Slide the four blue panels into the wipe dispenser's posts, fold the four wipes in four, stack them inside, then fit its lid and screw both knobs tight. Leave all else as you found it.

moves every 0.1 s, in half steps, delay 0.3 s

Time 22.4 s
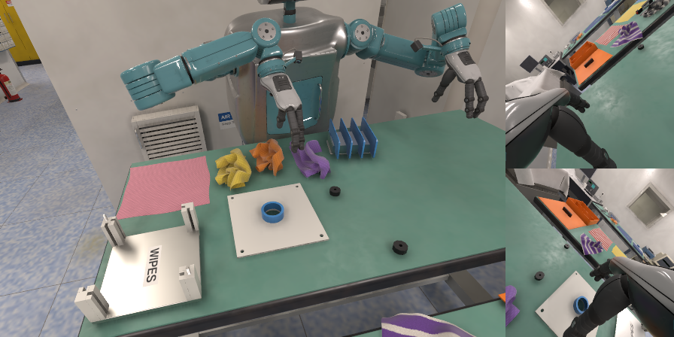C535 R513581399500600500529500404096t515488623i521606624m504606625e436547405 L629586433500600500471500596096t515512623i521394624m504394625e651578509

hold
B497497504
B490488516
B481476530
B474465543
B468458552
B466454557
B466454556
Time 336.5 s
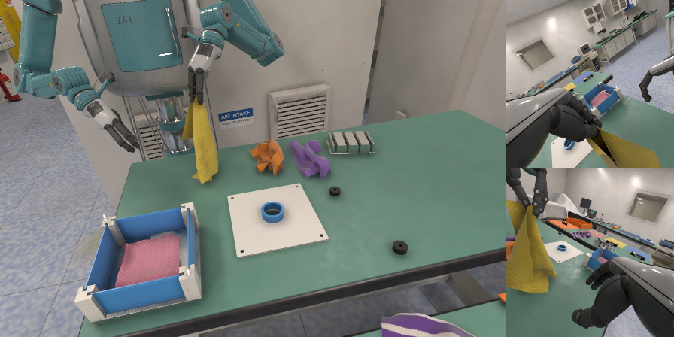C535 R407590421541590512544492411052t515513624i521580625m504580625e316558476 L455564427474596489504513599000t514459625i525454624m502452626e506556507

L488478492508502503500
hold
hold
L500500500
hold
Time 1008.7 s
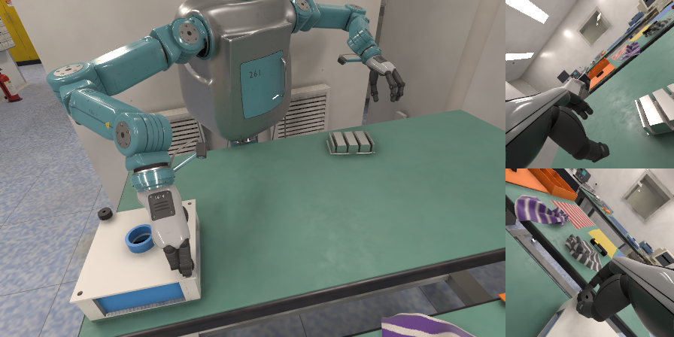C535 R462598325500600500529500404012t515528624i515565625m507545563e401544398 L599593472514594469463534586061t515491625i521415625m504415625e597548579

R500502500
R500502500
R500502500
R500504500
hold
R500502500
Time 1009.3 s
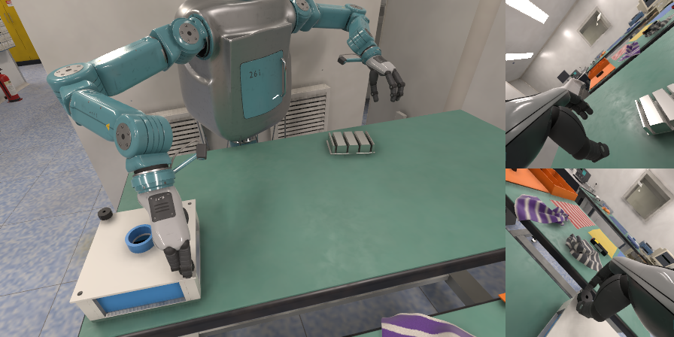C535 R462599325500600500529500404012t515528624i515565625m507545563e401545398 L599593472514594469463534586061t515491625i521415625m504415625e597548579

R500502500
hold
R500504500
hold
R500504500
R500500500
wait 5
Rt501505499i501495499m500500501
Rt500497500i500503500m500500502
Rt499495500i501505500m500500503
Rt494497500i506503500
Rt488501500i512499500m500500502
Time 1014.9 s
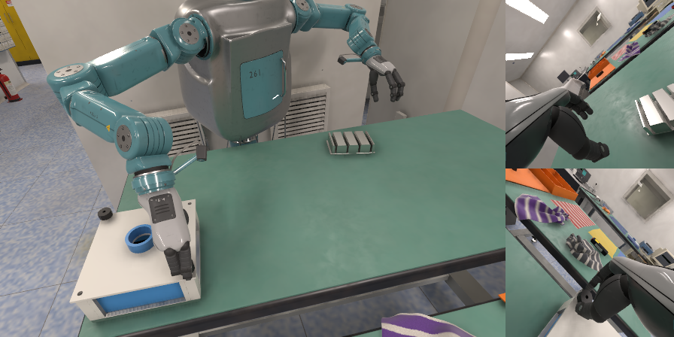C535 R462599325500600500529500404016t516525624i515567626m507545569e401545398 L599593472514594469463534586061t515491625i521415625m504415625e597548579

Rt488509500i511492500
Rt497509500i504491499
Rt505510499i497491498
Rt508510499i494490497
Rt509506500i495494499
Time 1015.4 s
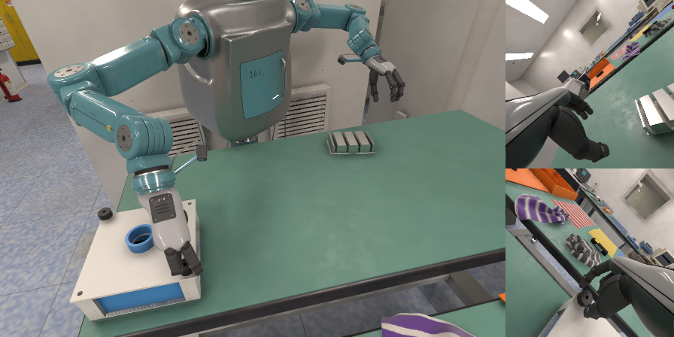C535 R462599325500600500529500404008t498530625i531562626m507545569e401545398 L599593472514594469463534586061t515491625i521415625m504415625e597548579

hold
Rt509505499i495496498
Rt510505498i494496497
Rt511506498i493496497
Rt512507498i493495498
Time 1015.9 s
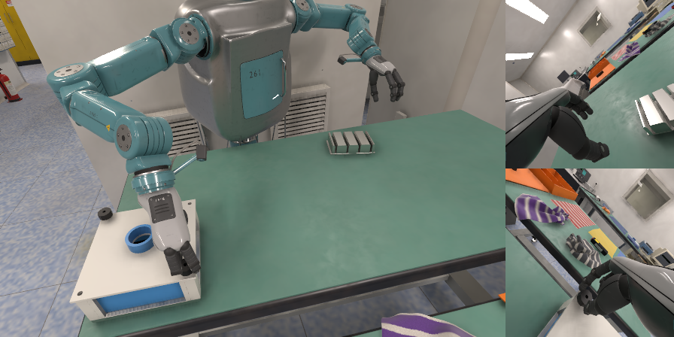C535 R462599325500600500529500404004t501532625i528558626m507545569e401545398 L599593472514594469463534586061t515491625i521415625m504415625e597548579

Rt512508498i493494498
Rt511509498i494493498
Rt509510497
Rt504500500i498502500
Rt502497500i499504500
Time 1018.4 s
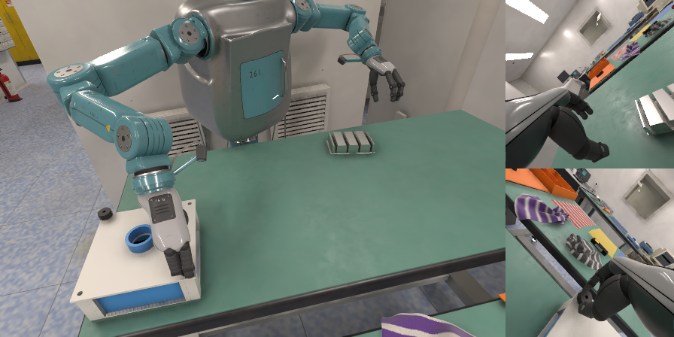C535 R462599324500600500529500404012t512528625i517564625m507545569e401545398 L599593472514594469463534586061t515491625i521415625m504415625e597548579

Rt499497499i501504499
Rt491499500i507501500
Rt485503500i514496500
Rt483507500i515493500
Rt490509500i510492500
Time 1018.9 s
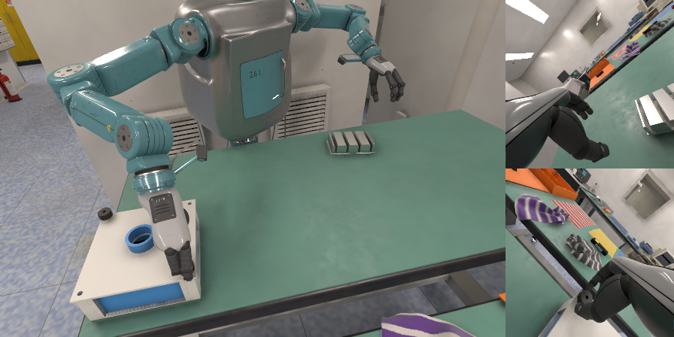C535 R462599325500600500529500404018t516524624i516569625m507545569e401545398 L599593472514594469463534586061t515491625i521415625m504415625e597548580

Rt498510499i501491499
Rt506510499i496490498
Rt508510499i494490498
Rt509506500i496495499
Ri496496498
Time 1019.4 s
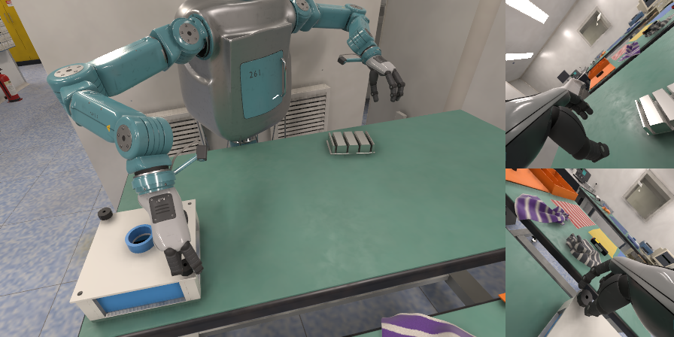C535 R462599325500600500529500404004t499533625i531559625m506545569e401545398 L599593472514594469463534586061t515491625i521415625m504415625e597548579

Rt510505499i495496498
Rt510506498i494496497
Rt511506498i493496498
Rt512507498i493495498
R500500500t512508498i493494498
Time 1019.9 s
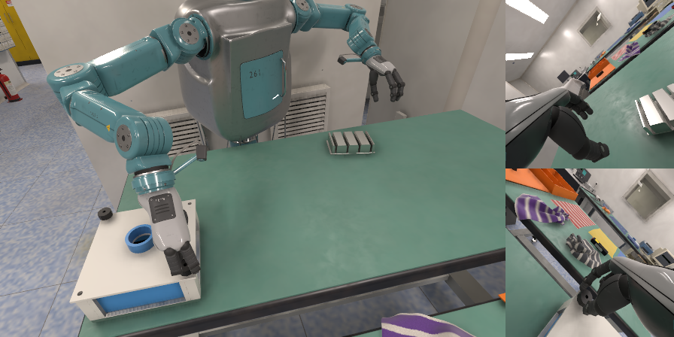C535 R462599325500600500529500404006t503531625i527559625m507545569e401545398 L599593472514594469463534586061t515491625i521415625m504415625e597548579

Rt511510498
Rt508510497
Rt503499499i498502500
Rt501496499i498505500
Rt499496500i499505500
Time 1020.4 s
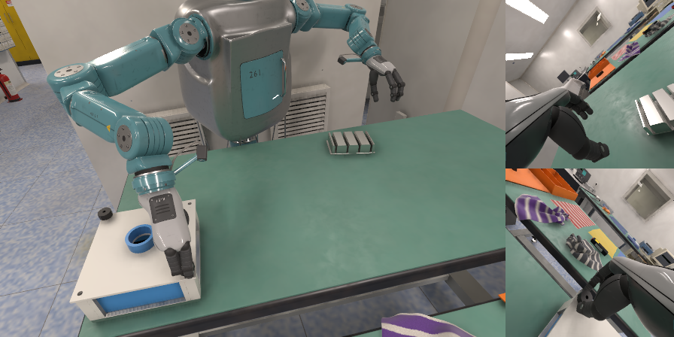C535 R462599324500600500529500404012t515527625i516564625m507545569e401545398 L599593472514594469463534586061t515491625i521415625m504415625e597548579

Rt494497500i505503500
Rt487501500i512499500
Rt483506500i515494500
Rt486509500i512492500
Rt495509500i505492499
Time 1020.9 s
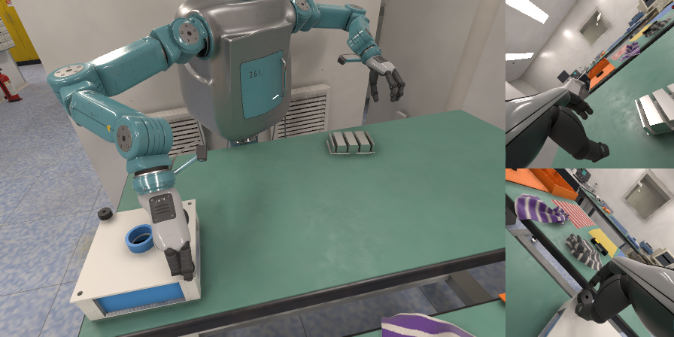C535 R462599325500600500529500404018t513524624i518569626m507545569e401545398 L599593472514594469463534586061t515491625i521415625m504415625e597548579

Rt503510499i498491498
Rt508510499i494490497
Rt509507500i495493499
Ri496495499
Rt510505499i496496498
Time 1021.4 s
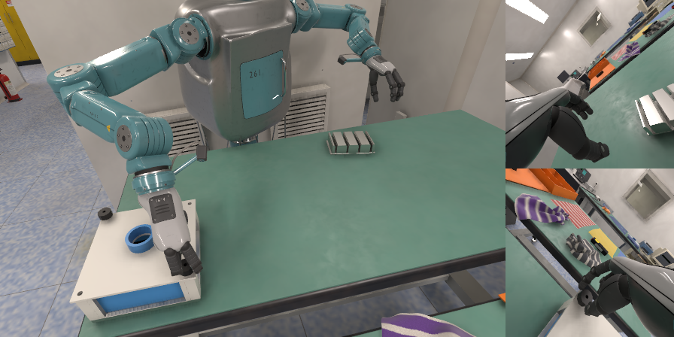C535 R462599325500600500529500404003t499533624i530558624m507545569e401545398 L599593472514594469463534586061t515491625i521415625m504415625e597548579

Rt510505499i495496498
Rt512505498i494496497
Rt512506498i493496498
Rt512507498i493495498
Rt511509498i494494498
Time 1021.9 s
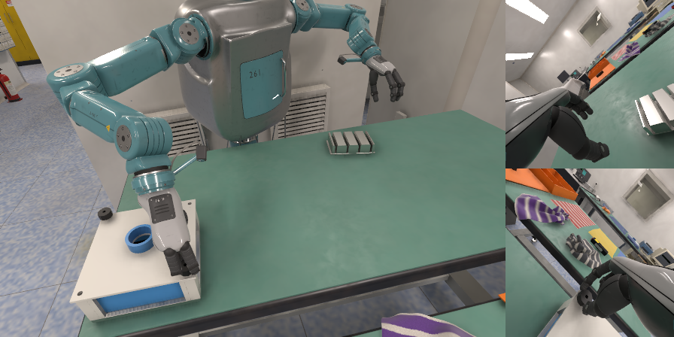C535 R462599325500600500529500404007t504531625i526560625m506545569e401545398 L599593472514594469463534586061t515491625i521415625m504415625e597548579

Rt509510498
Rt505500500i497501500
Rt504497499i498504500
Rt503496499i499505500
Rt498497500i503503500
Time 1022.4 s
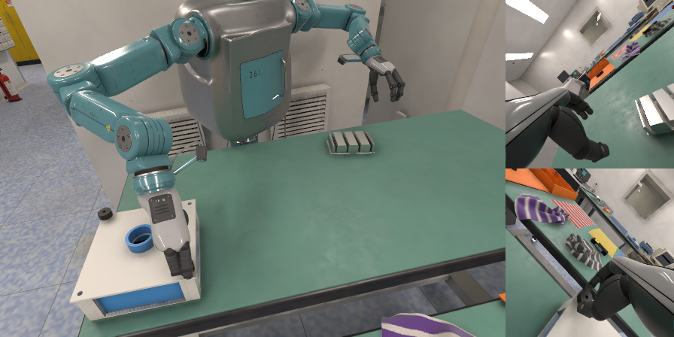C535 R462599324500600500529500404012t514528625i516565625m507545569e401545398 L599593472514594469463534586061t515491625i521415625m504415625e597548579

Rt489499500i509500500
Rt484504500i515495500
Rt484508500i514493500
Rt491509500i508492500
Rt500510500i500491499
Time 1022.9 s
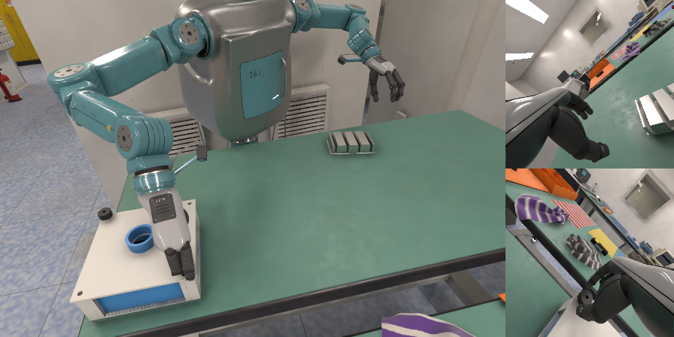C535 R462599325500600500529500404018t510524624i521568626m507545569e401545398 L599593472514594469463534586061t515491625i521415625m504415625e597548580

Rt507510499i495490498
Rt508510499i494491497
Rt509506499i496495498
Ri496496498
Rt510505499i495497498
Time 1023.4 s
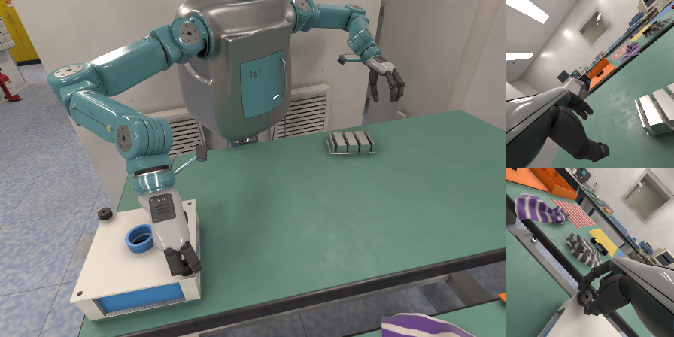C535 R462599325500600500529500404002t500533624i529557625m506545569e401545398 L599593472514594469463534586061t515491625i521415625m504415625e597548579

Rt511505499i494497498
Rt512506498i493496498
Rt512507498i493495498
Rt511508498i493494498
Rt510510498
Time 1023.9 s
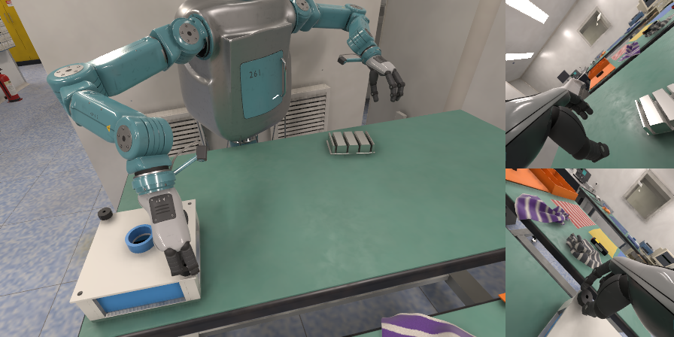C535 R462599325500600500529500404008t505530625i524561625m506545569e401545398 L599593472514594469463534586061t515491625i521415625m504415625e597548579

Rt508510497
Rt503498499i498503500
Rt501495499i499505500
Rt498495500i500505500
Rt492498500i506502500
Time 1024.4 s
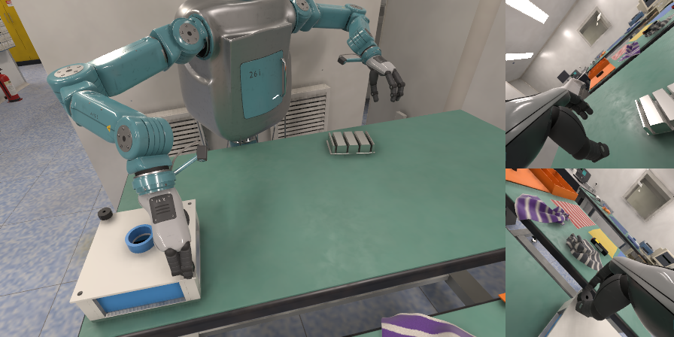C535 R462599325500600500529500404011t517528625i516564625m507545569e401545398 L599593472514594469463534586061t515491625i521415625m504415625e597548579

Rt486503500i513498500
Rt483507500i516493500
Rt488509500i511492499
Rt496509500i503491499
Rt504510499i496491498
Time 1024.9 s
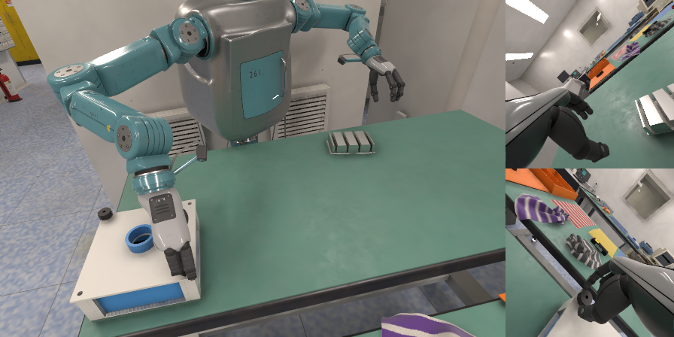C535 R462599325500600500529500404016t507525624i524568626m507545569e401545398 L599593472514594469463534586061t515491625i521415625m504415625e597548579

Rt508510499i494490498
Rt509507500i496494499
Rt509505500i496496499
Rt509505499i495496498
Rt510505499i494497498
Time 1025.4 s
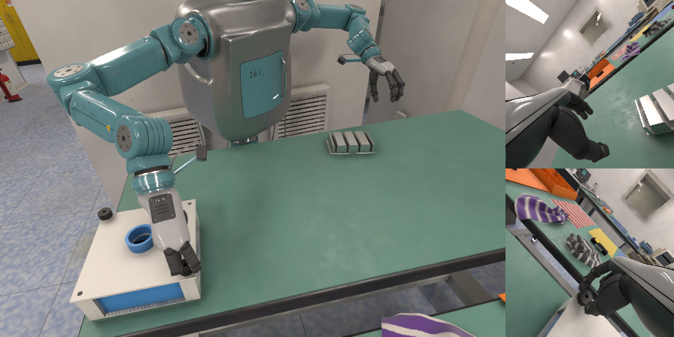C535 R462599325500600500529500404002t500534624i529557625m507545569e401545398 L599593472514594469463534586061t515491625i521415625m504415625e597548579

Rt511506498i493496497
Rt512506498i493496498
Rt512508498i493494498
Rt511509498i495493498
Rt509510498
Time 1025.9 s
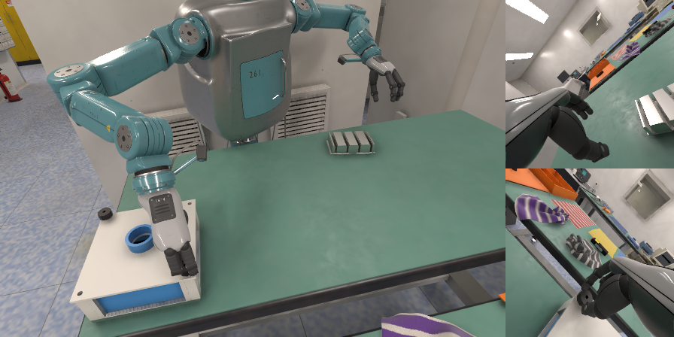C535 R462599325500600500529500404009t506529624i523562625m506545569e401545398 L599593472514594469463534586061t515491625i521415625m504415625e597548579

Rt505499500i498501500
Rt503496499i499504500
Rt502496499i499505499
Rt496497499i504503499
Rt488500500i510500500
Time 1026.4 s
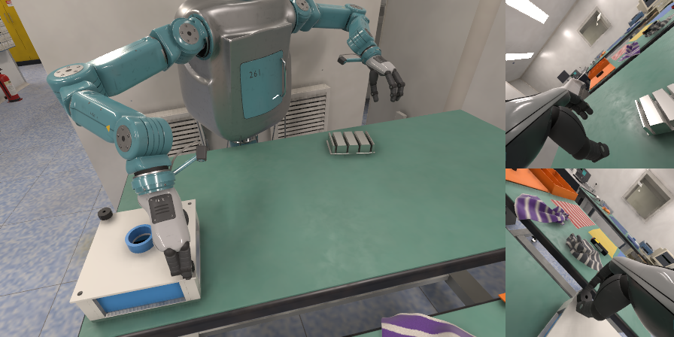C535 R462599324500600500529500404013t515527625i515566626m507545569e401545398 L599593472514594469463534586061t515491625i521415625m504415625e597548579

Rt483505500i515495500
Rt485508500i514492500
Rt493509500i507492500
Rt502510500i499491499
Rt507511499i494490498
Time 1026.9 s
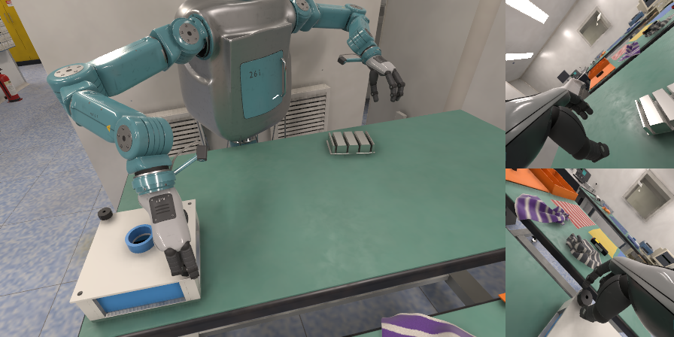C535 R462599325500600500529500404015t503526624i527566625m507545569e401545398 L599593472514594469463534586061t515491625i521415625m504415625e597548579

Rt509507500
Ri496495499
Rt509505499i496496498
Rt510505499i495496498
Rt511506498i494496497
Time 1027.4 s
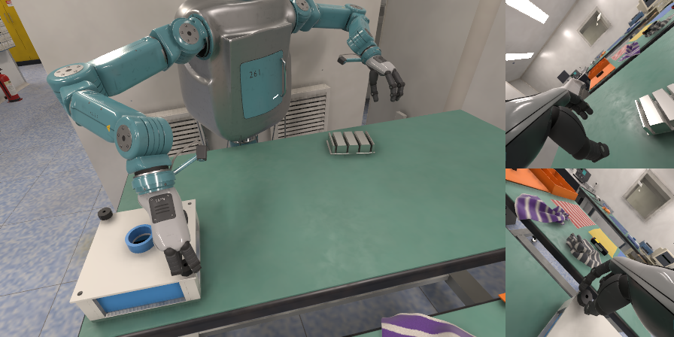C535 R462599325500600500529500404003t501533624i528557625m507545569e401545398 L599593472514594469463534586061t515491625i521415625m504415625e597548579

Rt512506498i493496498
Rt512508498i493495498
Rt511509498i493494498
Rt509510498
Rt505500499i497501500
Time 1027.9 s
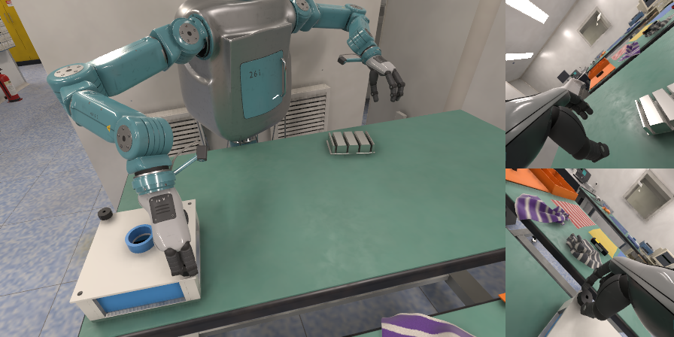C535 R462599325500600500529500404010t508528624i522562625m507545569e401545398 L599593472514594469463534586061t515491625i521415625m504415625e597548579

Rt503498499i499504500
Rt501496499i499505500
Rt497496500i501504500
R500502500t491499500i508501500
Rt485503500i514496500
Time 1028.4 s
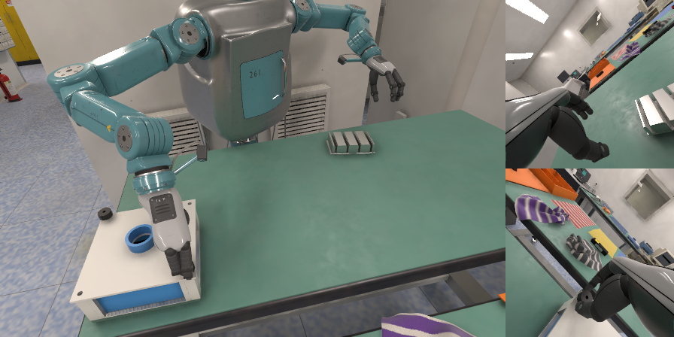C535 R462599325500600500529500404014t517526624i515567625m507545569e401545398 L599593472514594469463534586061t515491625i521415625m504415625e597548579

Rt483508500i515493500
Rt489509500i509492499
Rt498509500i501492499
Rt506510499i496490498
Rt508510499i494490498
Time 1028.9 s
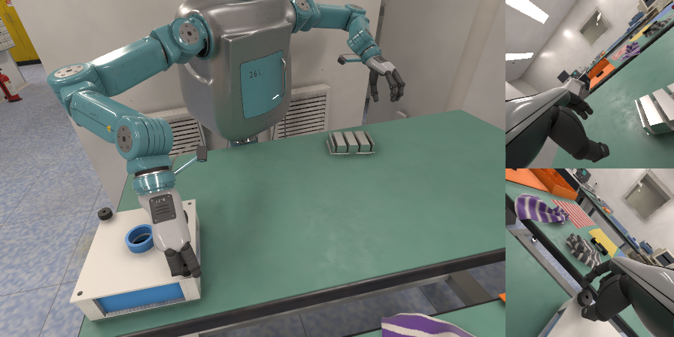C535 R462600325500600500529500404012t500528624i530564626m506545569e401545398 L599593472514594469463534586061t515491625i521415625m504415625e597548579

Rt509506500i496494499
Rt509505500i496496499
Rt510505499i495496498
Rt511505499i494497498
Rt512506498i494496497
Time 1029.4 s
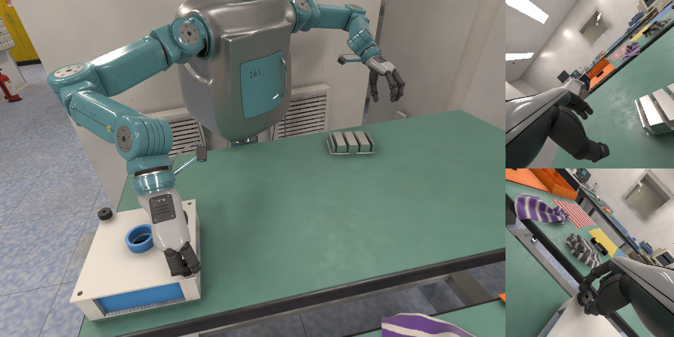C535 R462600325500600500529500404003t500533624i528557625m506545569e401545398 L599593472514594469463534586061t515491625i521415625m504415625e597548579

Rt512507498i493495498
Rt512508498i494494498
Rt511509498i495493498
hold
Rt505499500i498502500
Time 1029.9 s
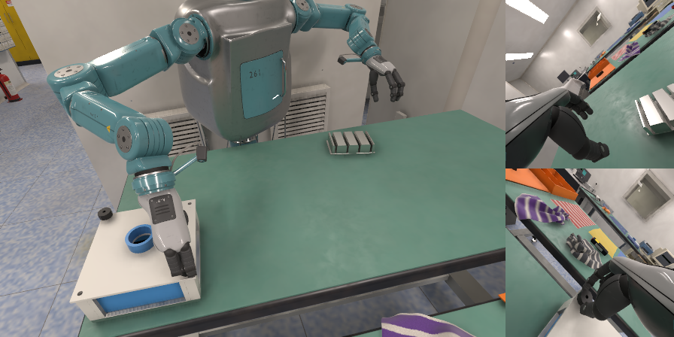C535 R462600324500600500529500404010t508528625i520563625m506545569e401545398 L599593472514594469463534586061t515491625i521415625m504415625e597548579

Rt503496499i498505500
Rt501496499
Rt495497499i505503499
Rt487501500i512499500
Rt483506500i516494500
